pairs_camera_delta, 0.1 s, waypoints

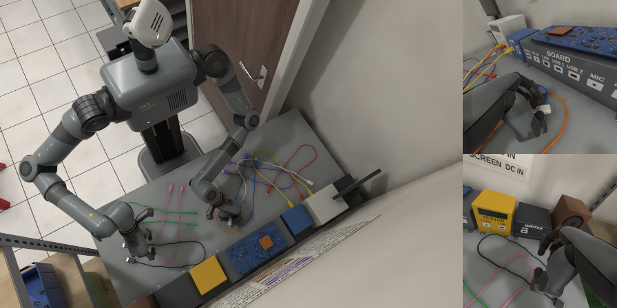R -300 339 1140, 16 24 96, 13 96 -26, 13, tips 17 26 108, 26 67 109, 6 44 75, -13 40 67. L -4 287 1313, -7 69 72, -99 5 -15, 3, tips 17 -32 108, 25 -58 109, 6 -45 63, -14 -43 56. Base. Camera 1342, 7 -35 -93

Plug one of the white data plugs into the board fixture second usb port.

R: position x=+0 y=+0 z=+0 rotation rx=+0.0 ry=-0.5 rz=+0.3 thumb thumb_x=+0 thumb_y=+0 thumb_z=+0 index index_x=+0 index_y=+0 index_z=+0 middle middle_x=+0 middle_y=+0 middle_z=+0 ring ring_x=+0 ring_y=+0 ring_z=+0 | L: position x=-18 y=-24 z=+11 rotation rx=+0.3 ry=+0.3 rz=-1.6 grip=-3 thumb thumb_x=+5 thumb_y=-25 thumb_z=-16 index index_x=-2 index_y=+23 index_z=-18 middle middle_x=+0 middle_y=+0 middle_z=+0 ring ring_x=+0 ring_y=+0 ring_z=+0 | base forward=+0 left=+0 turn_left=+0.0
